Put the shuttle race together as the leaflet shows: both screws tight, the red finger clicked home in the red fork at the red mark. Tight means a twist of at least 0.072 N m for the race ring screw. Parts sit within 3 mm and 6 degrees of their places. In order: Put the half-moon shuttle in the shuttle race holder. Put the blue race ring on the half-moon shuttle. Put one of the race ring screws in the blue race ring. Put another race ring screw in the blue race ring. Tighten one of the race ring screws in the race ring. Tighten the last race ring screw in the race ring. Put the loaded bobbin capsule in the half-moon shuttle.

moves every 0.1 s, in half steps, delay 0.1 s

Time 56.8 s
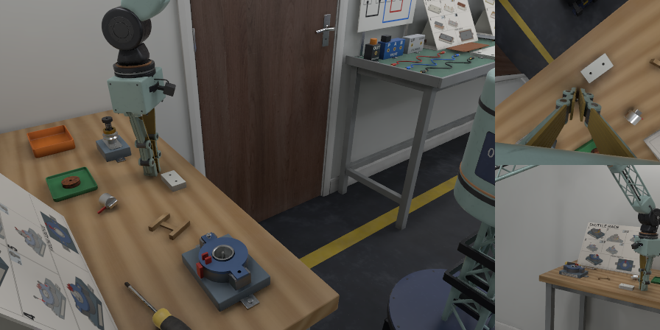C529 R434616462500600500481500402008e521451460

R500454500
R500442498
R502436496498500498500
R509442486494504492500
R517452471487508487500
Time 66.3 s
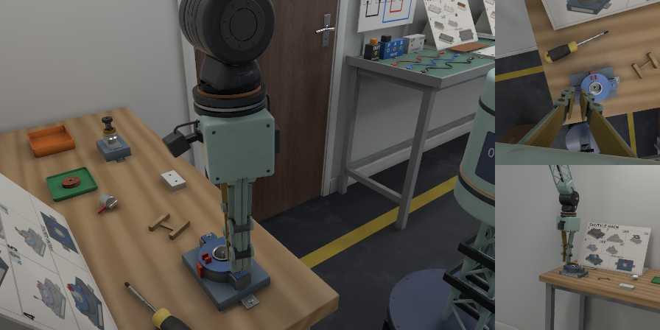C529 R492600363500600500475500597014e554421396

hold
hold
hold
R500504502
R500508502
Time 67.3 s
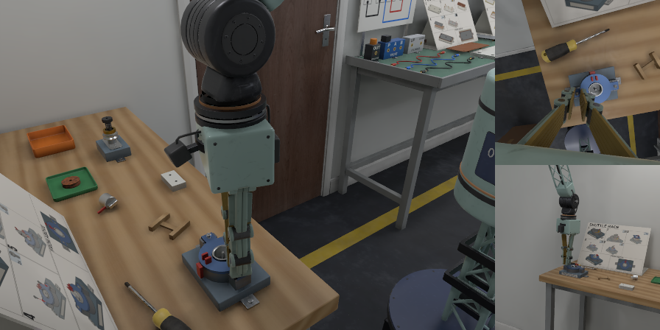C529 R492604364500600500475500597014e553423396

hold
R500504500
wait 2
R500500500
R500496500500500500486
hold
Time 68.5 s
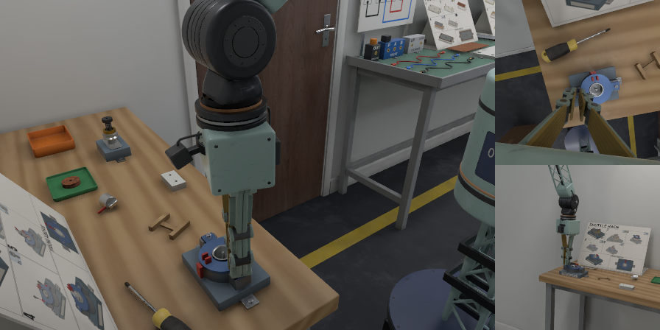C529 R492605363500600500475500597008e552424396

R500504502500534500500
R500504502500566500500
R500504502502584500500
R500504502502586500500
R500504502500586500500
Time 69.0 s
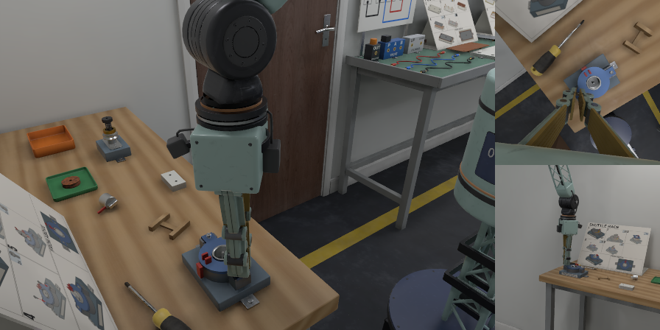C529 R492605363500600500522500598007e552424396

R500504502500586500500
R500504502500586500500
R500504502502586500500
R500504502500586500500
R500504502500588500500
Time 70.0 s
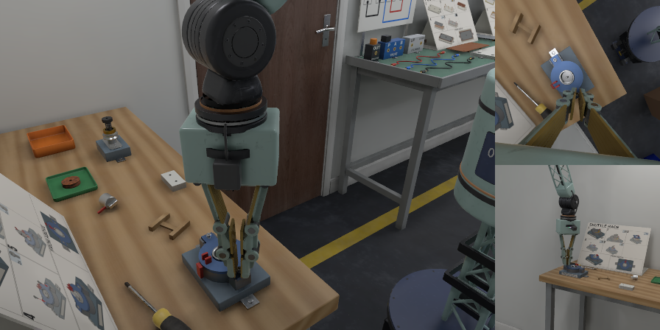C529 R492605364500600499598500481008e552424396

R500504502502586498500
R500504502500588500500
R500504502498586502500
R500504502500586500500
R498504502502586498500
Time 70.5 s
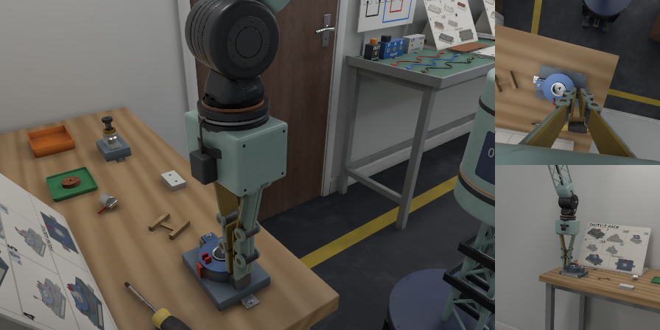C529 R492605364499600499557500418007e553424396

R500502502502588498500
R500502502500588500500
R500502502500586502500
R500502502500586500500
R500502502502586498500
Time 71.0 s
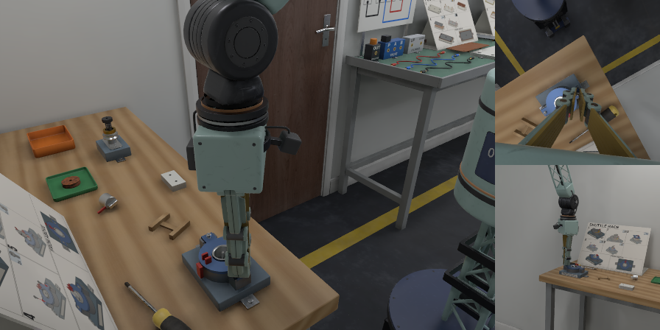C529 R492605363500600500484500401007e552424396

R500502502500586500500
R500502502500588500500
R500502502500588500500
R500502502500586500500
R500502502502586500500
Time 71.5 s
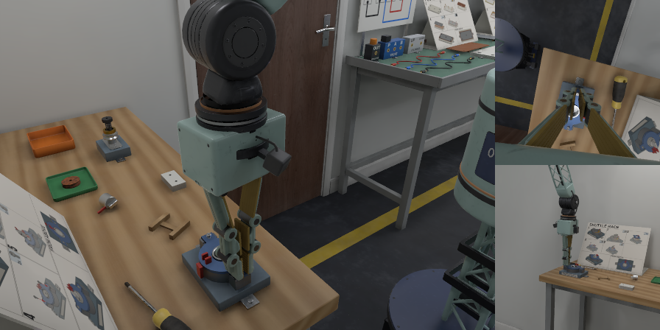C529 R492605363500600499419500441007e552424396

R500502502502586500500
R500502502500586498500
R500502502500586500500
R500502502500586500500
R500502502502586500500
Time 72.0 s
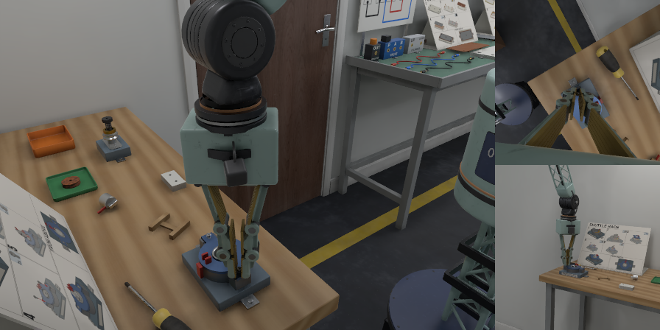C529 R492605363500600500401500514007e552424396

R500502502500586500500
R500502502500586500500
R500500502502576500500
R500496502502546500500
R500494502
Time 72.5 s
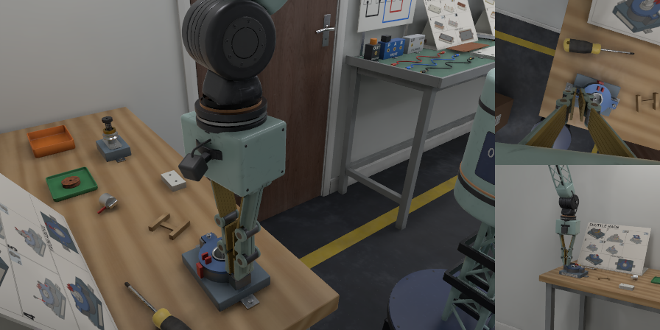C529 R492605363500600500434500576007e552424396

hold
hold
hold
R500500500500500500500
hold
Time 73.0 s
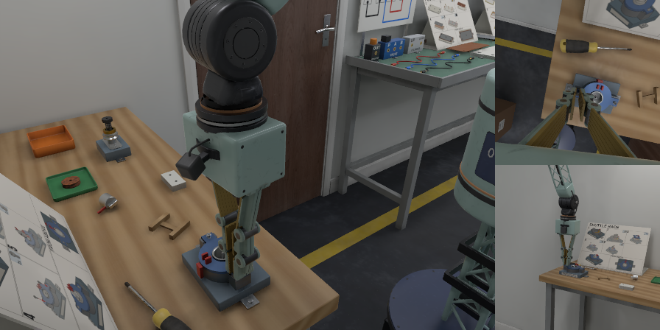C529 R492605363500600500437500577007e552424396

hold
hold
R500500500500500500510
R500500500500500500506
hold
hold
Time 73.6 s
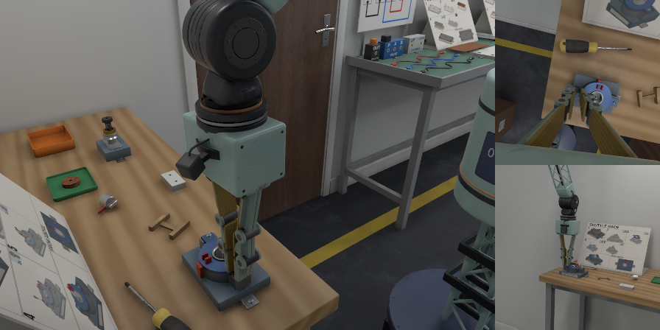C529 R492605363500600500437500577018e552424396

hold
hold
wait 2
R500500502500494500500
R500500502500464500500
R500500500500434500500
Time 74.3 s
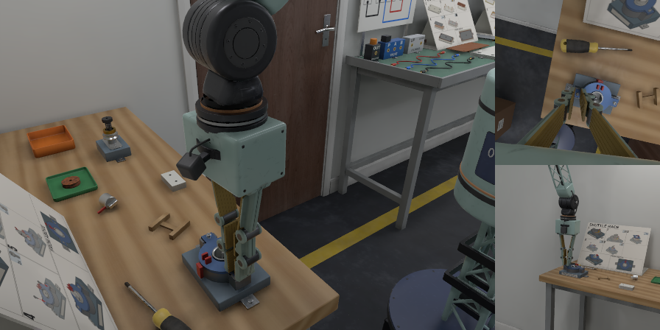C529 R492605364500600500434500575014e552424396

R500500500500418500500
R500500500500414500500
R500500500500414500500
R500500500500414500500
R500500500500414500500
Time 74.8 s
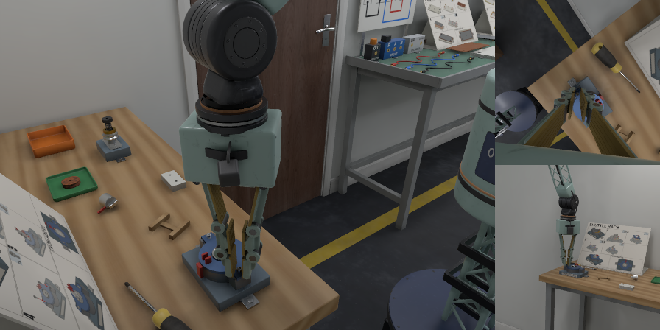C529 R492605364500600500401500510014e552424396

R500500500500414500500
R500500500500416500500
R500500500500416500500
R500500500500416500500
R500500500500414500500
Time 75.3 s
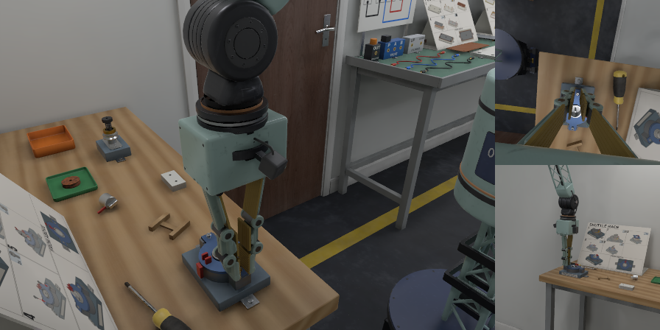C529 R492605364500600500421500438014e552424396

R500500500500414500500
R500500500500414500500
R500500500500414500500
R500500500500416500500
R500500500500416500500
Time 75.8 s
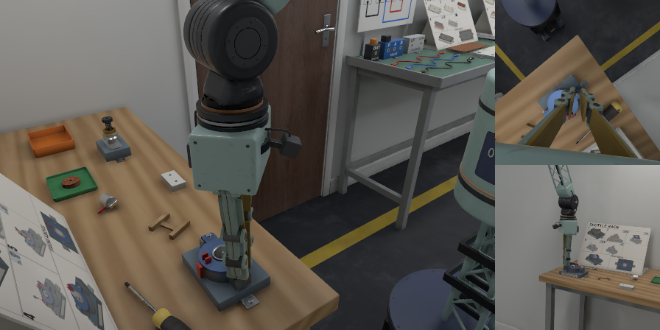C529 R492605364500600500487500401014e553424396

R500500500500414500500
R500500500500414500500
R500500500500416500500
R500500500500416500500
R500500500500414500500
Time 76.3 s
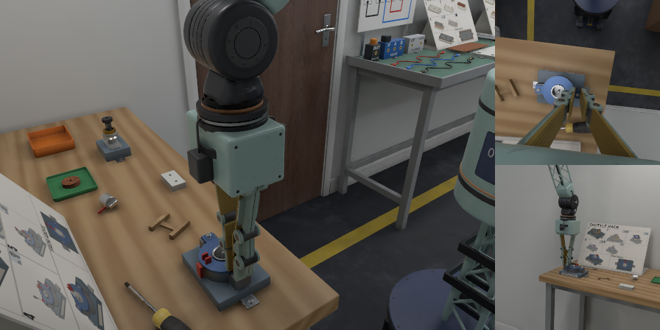C529 R492605364500600500560500420014e553424396

R500500500500414500500
R500500500500414500500
R500500500500414500500
R500500500500416500500
R500500500500416500500
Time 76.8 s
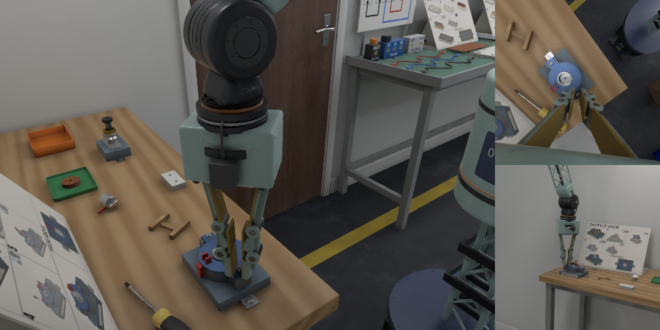C529 R492605364500600500599500485014e552424396

R500500500500416500500
R500500500500414500500
R500500500500414500500
R500500500500414500500
R500500500500416500500
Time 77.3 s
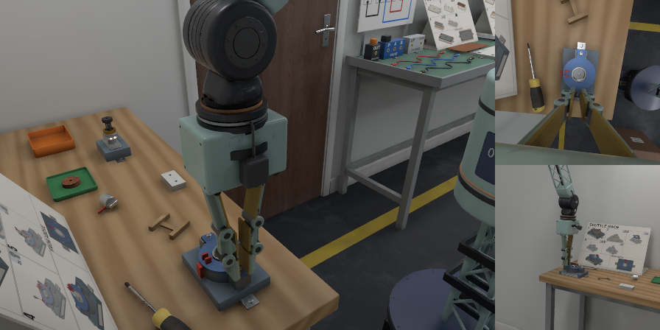C529 R492605364500600500581500558014e552424396

R500500500500416500500
R500500500500414500500
R500500500500414500500
R500500500500414500500
R500500500500414500500
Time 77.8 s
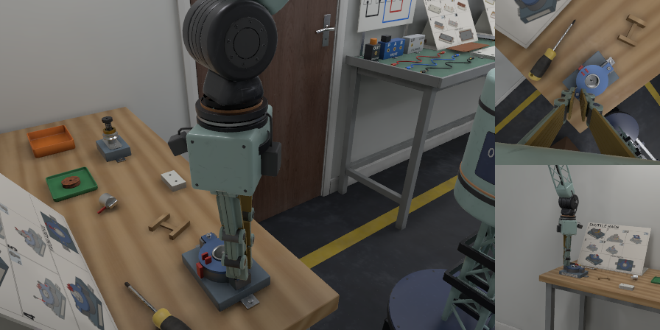C529 R492605364500600500518500598014e552424396

R500500500500424500500
R500500500500456500500
hold
hold
R500500502500502500493
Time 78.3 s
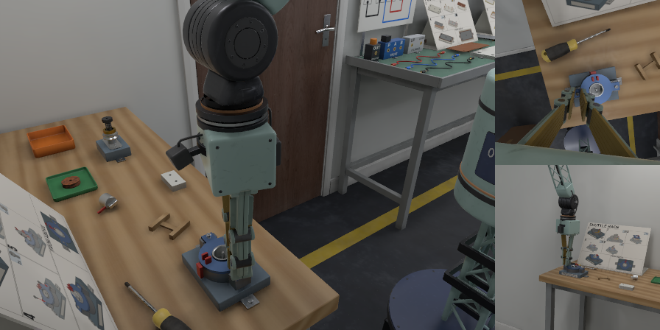C529 R492605364500600500475500597014e553424395

hold
hold
hold
hold
hold
R500500500500510500497
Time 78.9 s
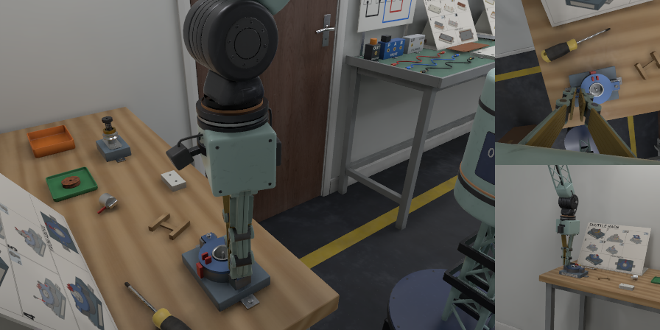C529 R493605363500600500475500597008e553424395

R500500500500540500500
R500500502500570500500
R500500502500584500500
R500500502500588500500
R500500502500588500500
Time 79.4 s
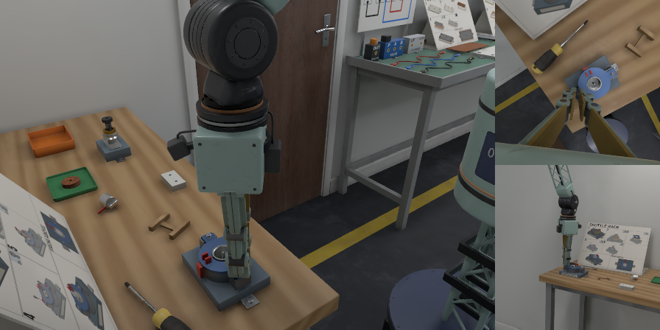C529 R493605363500600500516500599008e553424396

R500500502500586500500
R500500502500584500500
R500500502502586498500
R500500502502586498500
R500500502500586500500
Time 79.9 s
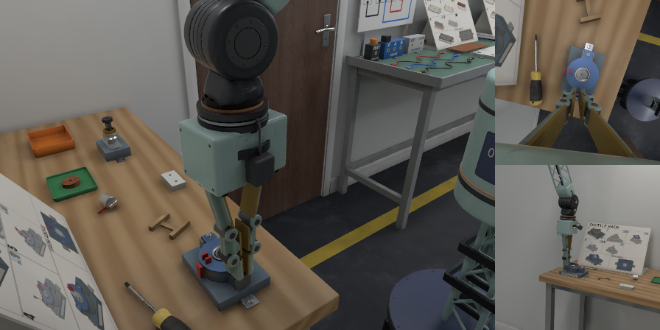C529 R492605363500600500581500559008e552424396

R500500502500586502500
R500500502500586500500
R500500502502586498500
R500500502502586500500
R500500502502584500500
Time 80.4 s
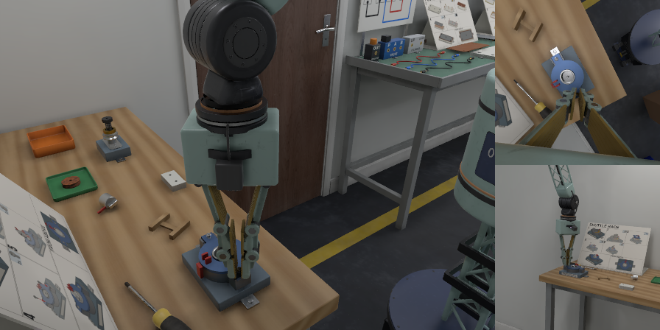C529 R492605363500600500599500485008e552424396

R500500502500584500500
R500500502500586500500
R500500502500586500500
R500500502500586500500
R500500502500586500500
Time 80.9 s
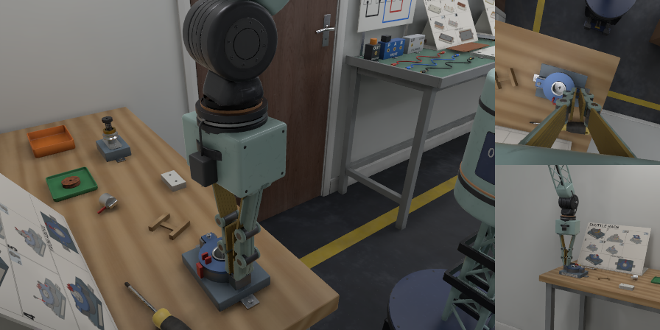C529 R492605363500600500561500420008e552424396

R500500502500586500500
R500500502500584500500
R500500502500584498500
R500500502502586498500
R500500502502586500500
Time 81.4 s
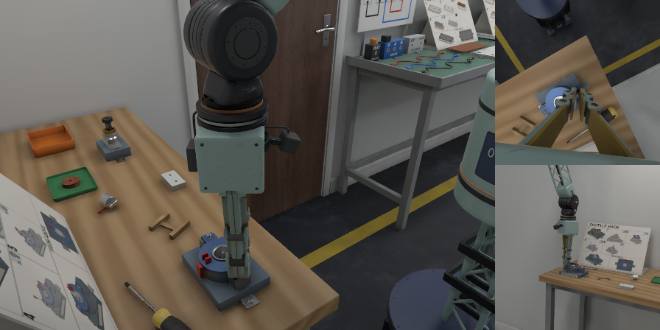C529 R492605364500600500488500401008e552424396

R502500502502586500500
R502500502500584500500
R500500502500584500500
R500500502500586500500
R500498500500586500500
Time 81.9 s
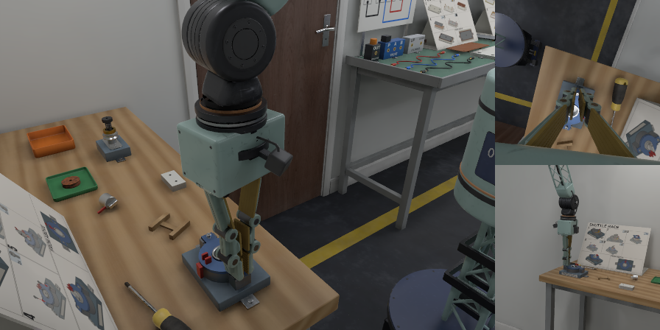C529 R492605364500600500422500437008e552424396

R500498500500586500500
R500498500500586500500
R500498502500586500500
R500498500500584500500
R500498500502584500500
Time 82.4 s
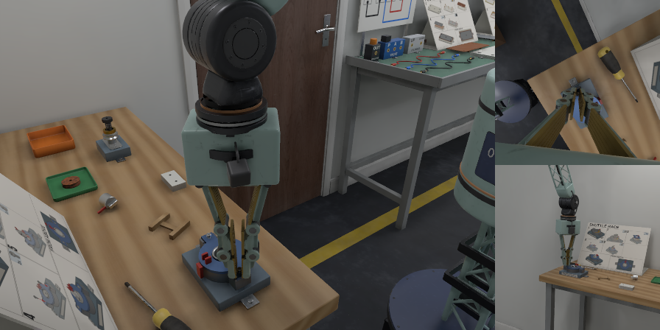C529 R492605364500600500400500510008e552424396

R500498500500586500500
R500498500500586500500
R500498502500570500500
R500498500500538500500
hold
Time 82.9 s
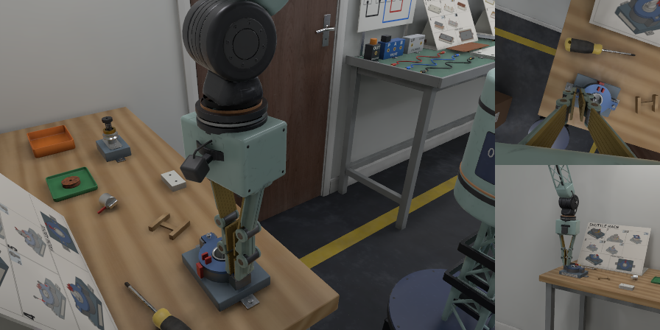C529 R492605364500600500433500574008e552424396

hold
R500498500500498500506
hold
hold
hold
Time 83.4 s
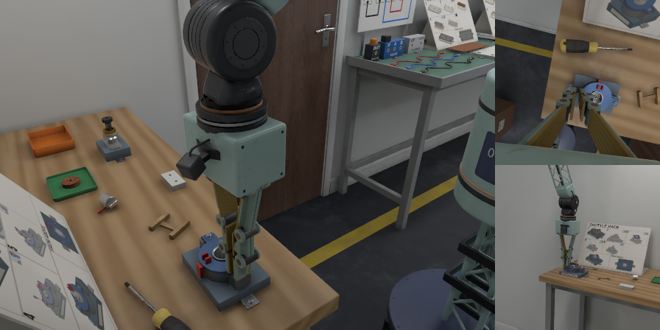C529 R492605364500600500436500577008e552424396

hold
hold
R500500502502496500500
R500500500500470500500
R500502500500438500500
R500500500500418500500
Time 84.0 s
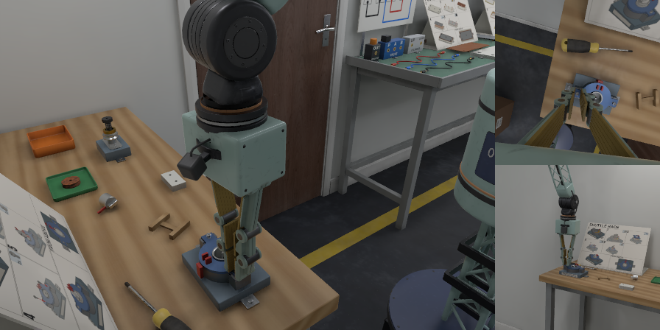C529 R492605364500600500430500572014e552424396

R500500500500414500500
R500500500500414500500
R500500500500414500500
R500500500500414500500
R500500500500414500500
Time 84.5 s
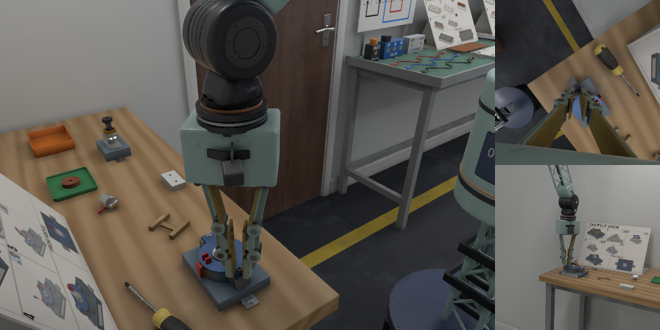C529 R492605364500600500400500504014e552424396

R500500500500416500500
R500500500500416500500
R500500500500414500500
R500500500500414500500
R500500500500416500500
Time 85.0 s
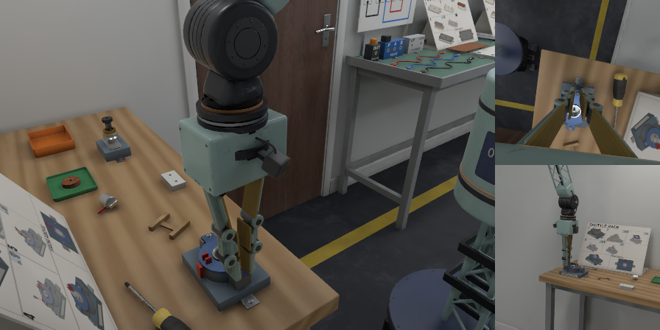C529 R492605364500600500426500433014e552424396

R500500500500414500500
R500500500500414498500
R500500500500414498500
R500500500500416500500
R500500500500416500500
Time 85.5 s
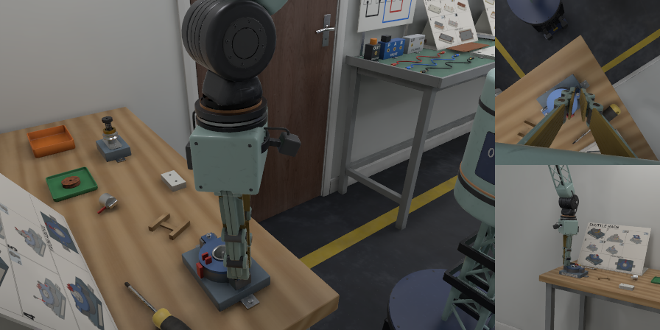C529 R492605364500600500493500400014e552424396

R500500500500414500500
R500500500500414500500
R502500500500414500500
R500500500500414500500
R500500500500416500500
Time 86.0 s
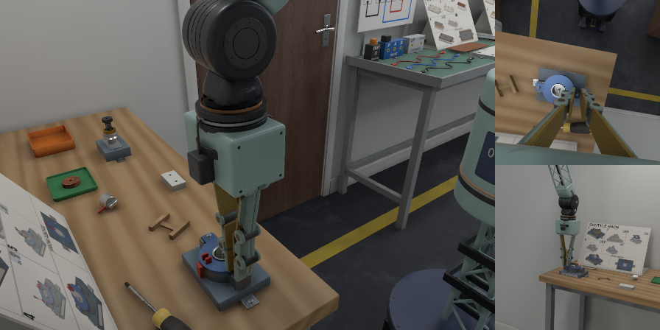C529 R493605364500600500565500424014e552424395

R500500500500416500500
R500500500500416500500
R500500500500414500500
R500500502500414500500
R500500500500414500500
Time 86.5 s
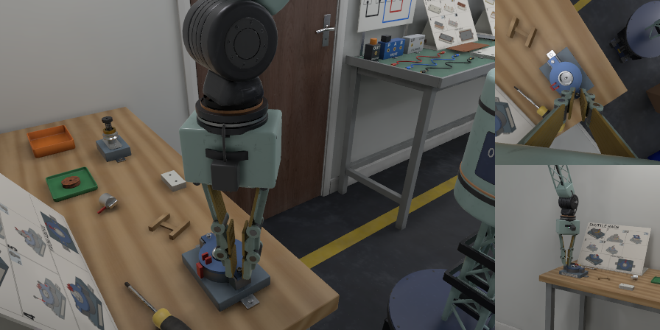C529 R492605364500600500600500490014e552424395

R500500500500414500500
R500500500500414500500
R500500500500416500500
R500500500500416498500
R500500500500414498500
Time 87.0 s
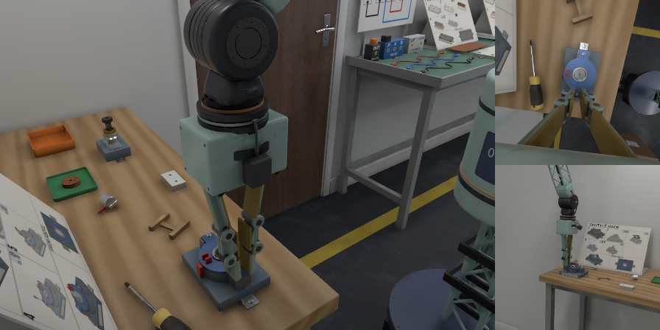C529 R493605364500600500578500563014e553424395

R500500500498414500500
R500500500498416500500
R500500500500416500500
R500500500500414500500
R500500500500422500500
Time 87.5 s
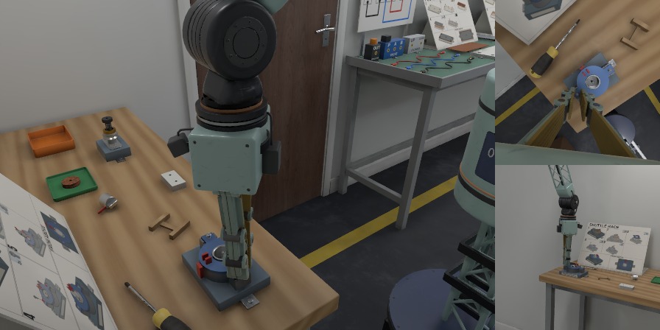C529 R492605364500600500512500599014e552424396

R500500502500452500500
hold
hold
R500500500500502500493
hold
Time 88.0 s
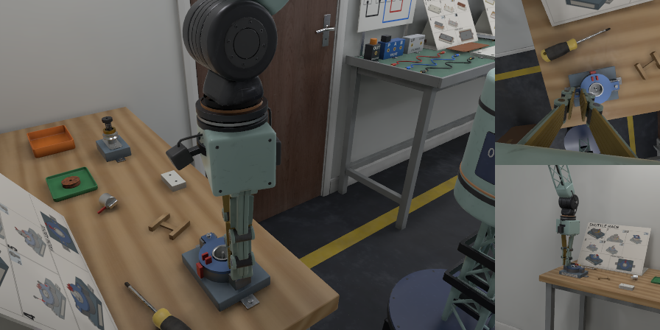C529 R493605364500600500475500597014e552424396

hold
hold
hold
hold
R500500500500508500497
R500500500500538500500
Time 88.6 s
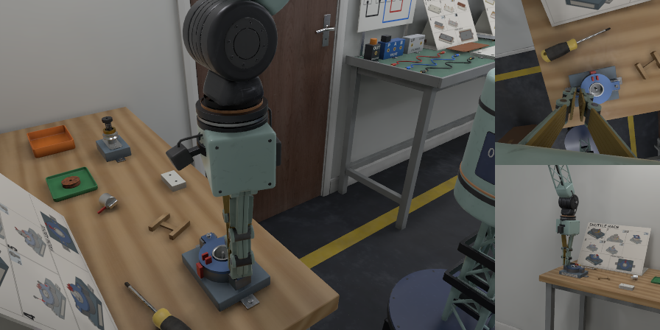C529 R493605364500600500476500597008e552424395

R500500500500568500500
R500500502500584500500
R500500502500586500500
R500500502500586500500
R500500502502586500500
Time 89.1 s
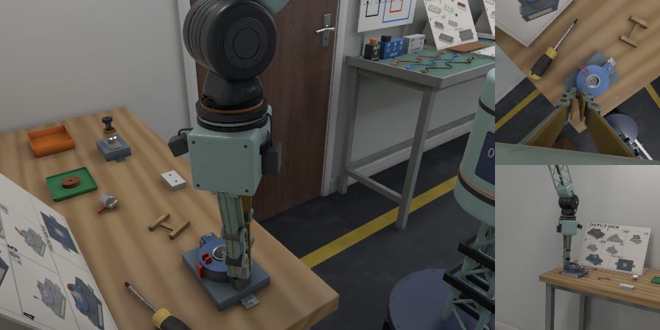C529 R493605363500600500531500595008e552424396

R500500502502586500500
R500500502500584500500
R500500502500584500500
R500500502500586500500
R500500502502586500500
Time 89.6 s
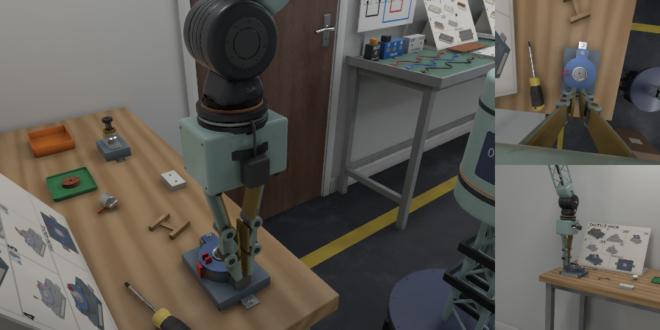C529 R493605363500600499588500547008e552424396

R500500502502584500500
R500500502502584498500
R500500502500586500500
R500500504500586500500
R502500502500586500500
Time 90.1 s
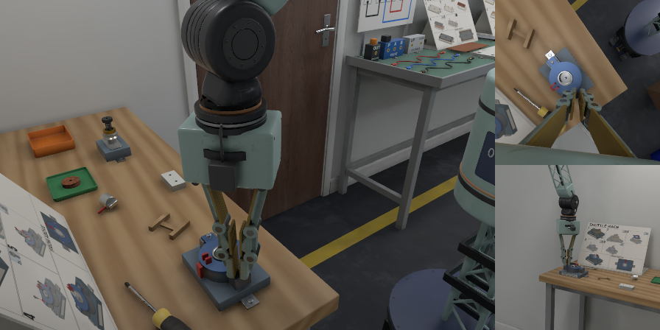C529 R492605363500600500596500472008e552424395

R502500502500586500500
R502498502502586500500
R502498502502584498500
R502498502500584498500
R502498502500586500500
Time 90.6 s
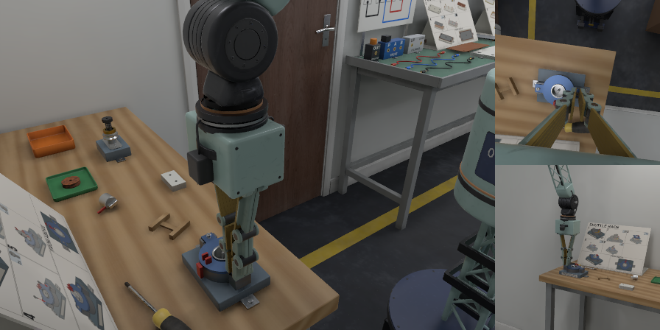C529 R492605363500600500549500413008e552424395

R502498502500586500500
R502498502500584500500
R502498502500584498500
R502498502500586498500
R502498502500586498500
